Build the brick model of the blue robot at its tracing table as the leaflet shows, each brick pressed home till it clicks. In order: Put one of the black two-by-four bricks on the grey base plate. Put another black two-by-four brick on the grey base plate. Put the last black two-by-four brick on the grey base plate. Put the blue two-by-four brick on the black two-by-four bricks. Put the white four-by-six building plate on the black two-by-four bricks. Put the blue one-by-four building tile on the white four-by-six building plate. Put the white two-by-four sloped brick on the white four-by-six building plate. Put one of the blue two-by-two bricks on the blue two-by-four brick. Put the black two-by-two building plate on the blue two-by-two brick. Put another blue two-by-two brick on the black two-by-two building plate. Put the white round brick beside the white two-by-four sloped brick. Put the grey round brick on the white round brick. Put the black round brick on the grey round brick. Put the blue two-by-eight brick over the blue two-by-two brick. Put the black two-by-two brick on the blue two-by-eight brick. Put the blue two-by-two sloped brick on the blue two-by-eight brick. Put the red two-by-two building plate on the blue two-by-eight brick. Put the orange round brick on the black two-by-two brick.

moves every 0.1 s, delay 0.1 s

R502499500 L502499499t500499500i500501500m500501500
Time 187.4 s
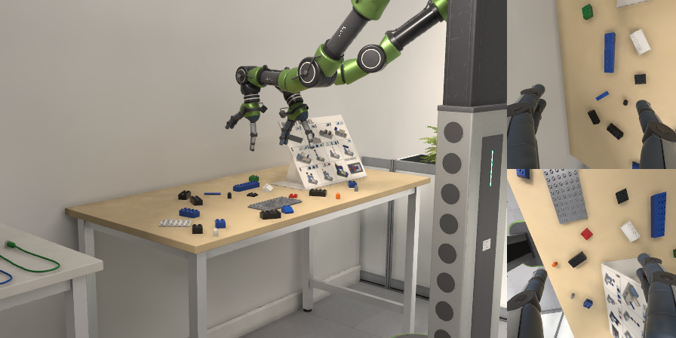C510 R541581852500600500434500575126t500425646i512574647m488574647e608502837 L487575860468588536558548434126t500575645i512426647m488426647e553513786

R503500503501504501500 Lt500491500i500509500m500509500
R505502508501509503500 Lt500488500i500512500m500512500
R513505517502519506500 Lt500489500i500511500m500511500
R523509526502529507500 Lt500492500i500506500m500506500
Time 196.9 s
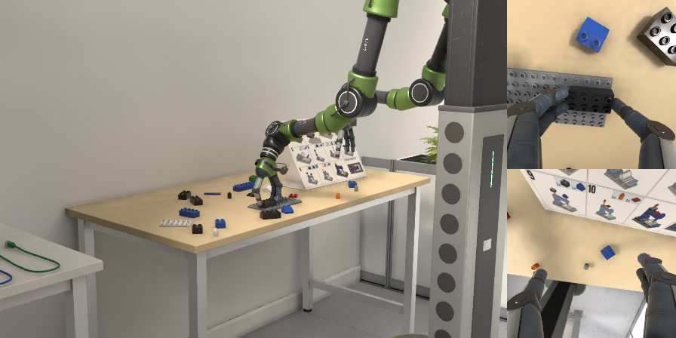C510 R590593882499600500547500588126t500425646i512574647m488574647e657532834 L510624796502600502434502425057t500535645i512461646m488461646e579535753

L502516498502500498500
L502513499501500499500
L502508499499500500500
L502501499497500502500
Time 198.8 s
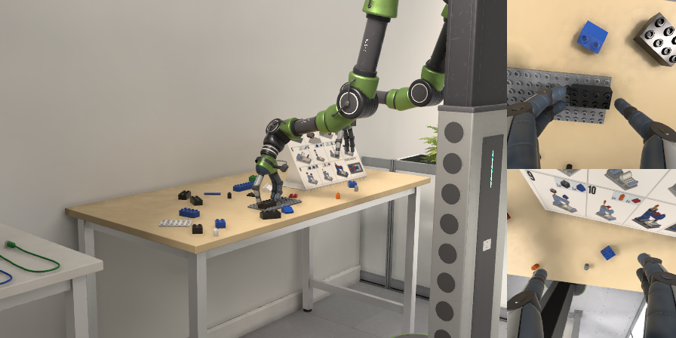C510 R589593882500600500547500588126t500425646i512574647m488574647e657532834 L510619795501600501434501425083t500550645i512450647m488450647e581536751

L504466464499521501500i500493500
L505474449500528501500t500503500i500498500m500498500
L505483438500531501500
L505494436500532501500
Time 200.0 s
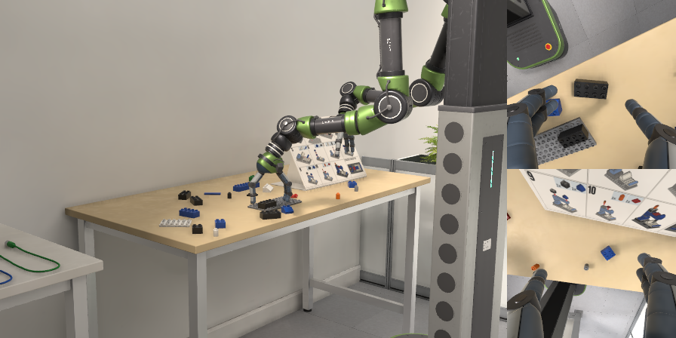C510 R589593882500600500547500588126t500425646i512574647m488574647e657532834 L512615765500600500404500471098t500558645i512443647m488443647e605537734

hold
L500506500t500495500i500504500m500504500
L500512501t500494500i500505500m500505500
L500519501t500494500
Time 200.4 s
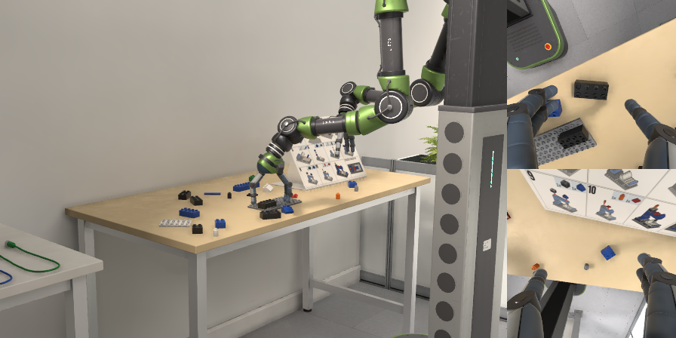C510 R589593882500600500547500588126t500425646i512574647m488574647e657532834 L512616765500600500404500471092t500555645i512446647m488446647e604537734

L501522500t500494500i500505500m500505500
L501521500t500494500i500505500m500505500
L501519500t500494500i500505500m500505500
L501514500t500494500i500505500m500505500
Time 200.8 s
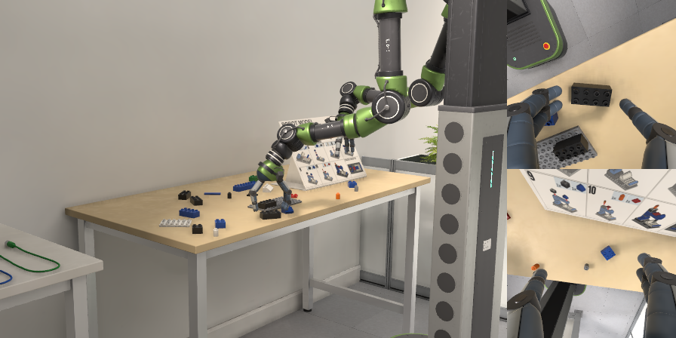C510 R589593882500600500547500588126t500425646i512574647m488574647e657532834 L512622765500600500404500470081t500549645i512450647m488451647e603537735

L501510499t500494500i500505500m500505500
Lt500494500i500505500m500505500
Lt500494500i500505500m500505500
Lt500495500i500505500m500505500
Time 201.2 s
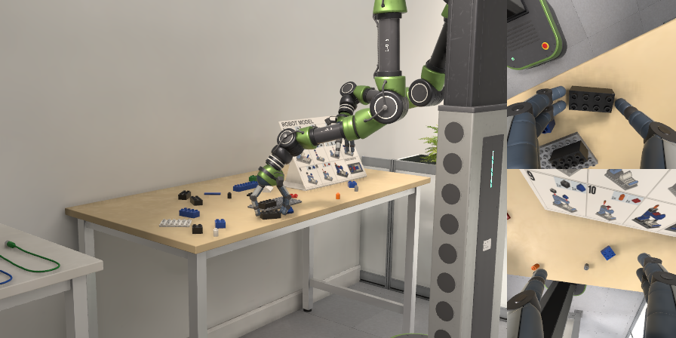C510 R589593882500600500547500588126t500425646i512574647m488574647e657532834 L512625765500600500404500471069t500542645i512456647m488456647e602537735

Lt500495500i500505500m500505500
Lt500495500i500505500m500505500
Lt500500501i500505500m500505500
Lt500494500
Lt500482496i500513498m500513498
Lt500470491i500521496m500521496
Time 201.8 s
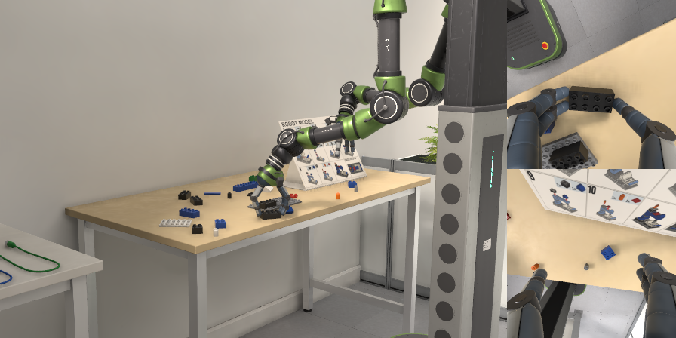C510 R589593882500600500547500588126t500425646i512574647m488574647e657532834 L512625765500600500404500471061t500539646i512461647m488461647e602537735

Lt500469490i500524495m500524495
Lt500469490i500526494m500526494
hold
L501497501
L500485504500499500500
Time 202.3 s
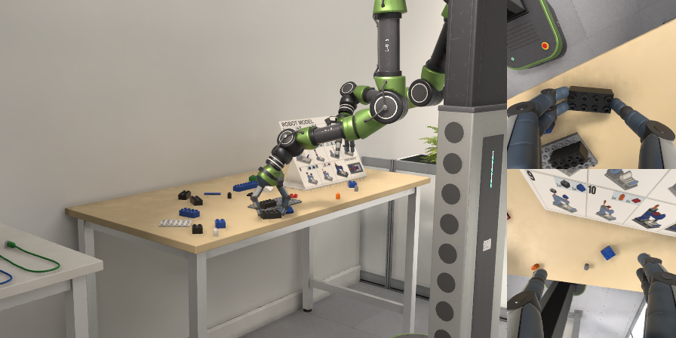C510 R589593882500600500547500588126t500425646i512574647m488574647e657532834 L512625765500600500404500471057t500535645i512461647m488461647e602537735

L498471510500497500500
L494461527500489500500
L490459545500480500500
L486464563500473500500
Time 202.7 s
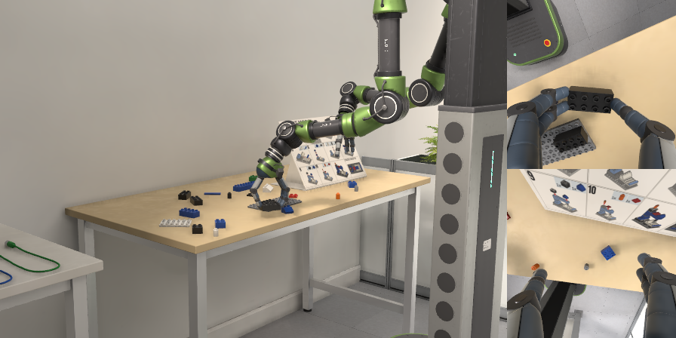C510 R589593882500600500547500588126t500425646i512574647m488574647e657532834 L511618769500600500406500465057t500535645i512461647m488461647e602537735

L484472574501469499500
L483487576501468499500
L485502570500468499500
L489517552500476499500
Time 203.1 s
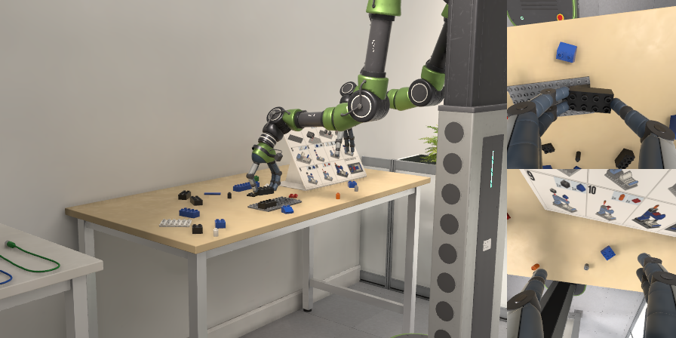C510 R589593882500600500547500588126t500425646i512574647m488574647e657532834 L506611793500600501425501434057t500535645i512461647m488461647e583536749

L494525532
L498521515
hold
hold
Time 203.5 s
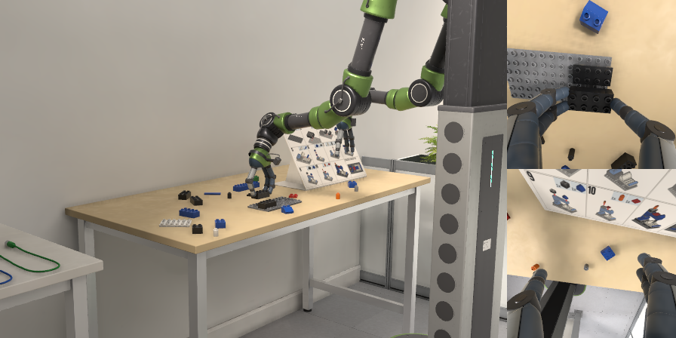C510 R589593882500600500547500588126t500425646i512574647m488574647e657532834 L505617802501600500433501426057t500535645i512461647m488461647e575533757

L501501499
hold
hold
hold
hold
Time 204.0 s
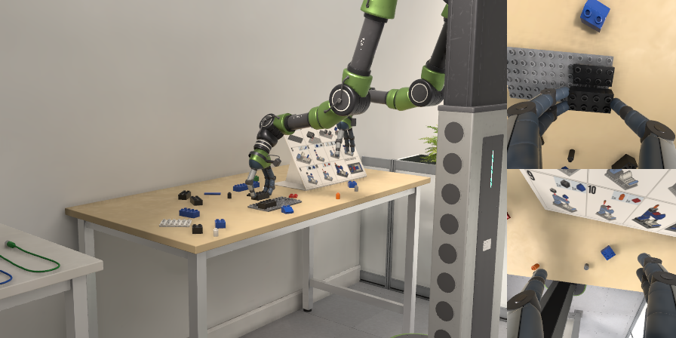C510 R589593882500600500547500588126t500425646i512574647m488574647e657532834 L505618802501600501433501426057t500535645i512461647m488461647e575533758

L500499499499499500500
L500500498
L500503498
L500508498499499500500
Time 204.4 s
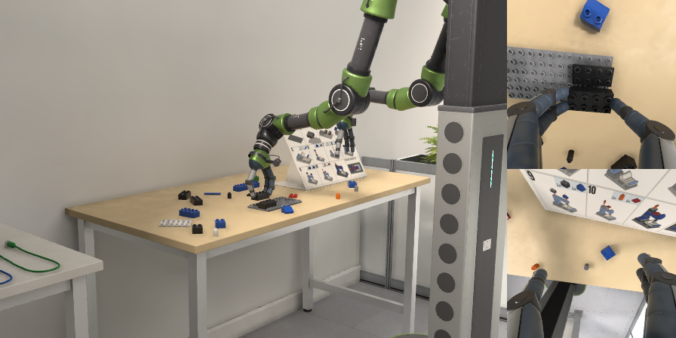C510 R589593882500600500547500588126t500425646i512574647m488574647e657532834 L505618801501600500434500425057t500535645i512461647m488461647e575533758

L500511499
L500512500
L501509500
hold
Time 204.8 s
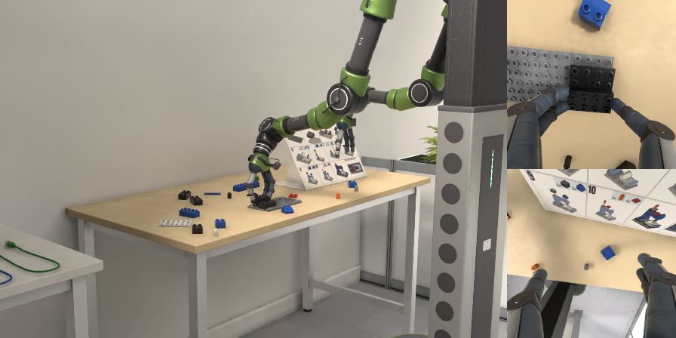C510 R589593882500600500547500588126t500425646i512574647m488574647e657532834 L504621801501600499434500425057t500535645i512461647m488461647e573533759

hold
hold
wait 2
L501500499501500501500
L501501499
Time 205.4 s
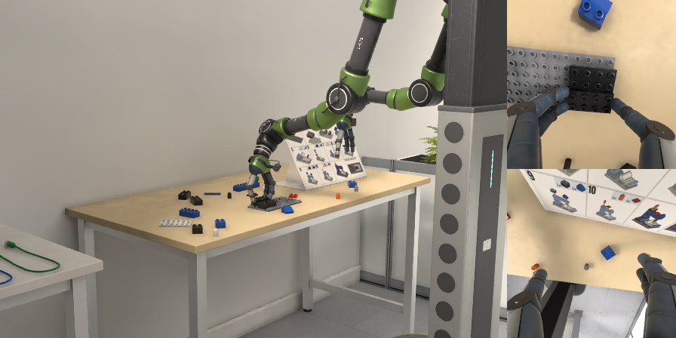C510 R589593882500600500547500588126t500425646i512574647m488574647e657532834 L504622801501600499434500425057t500535645i512461647m488461647e573533759

L501502499
L500503499
L500505499
L500508499501500500500
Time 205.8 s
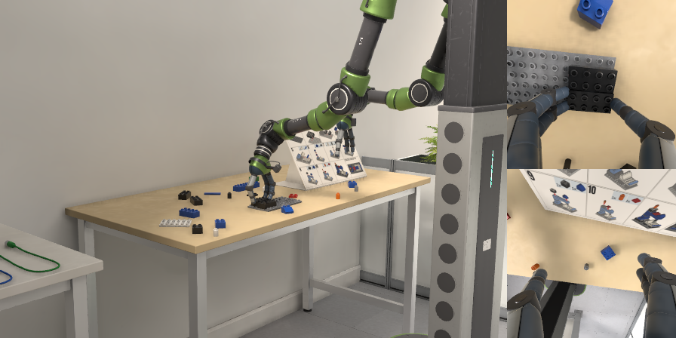C510 R589593882500600500547500588126t500425646i512574647m488574647e657532834 L504623801500600500434500425057t500535645i512461647m488461647e573533759

L501510499
L501513499502500499500
L501516498502500498500
L501518498
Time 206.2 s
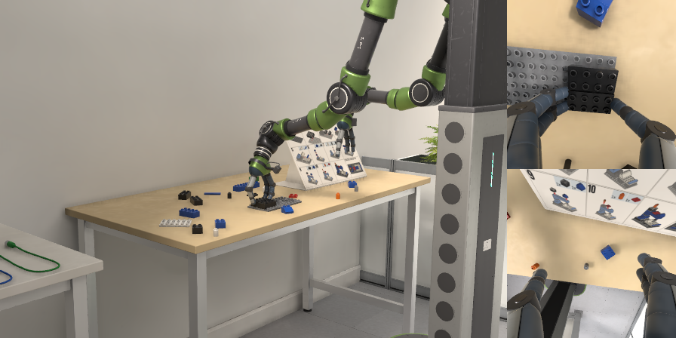C510 R590593882499600500547500588126t500425646i512574647m488574647e657532834 L504624801500600501434501425057t500535644i512461646m488461646e573532760

L501516498
L502514499
L502507499499499500500
L502502500497499502500
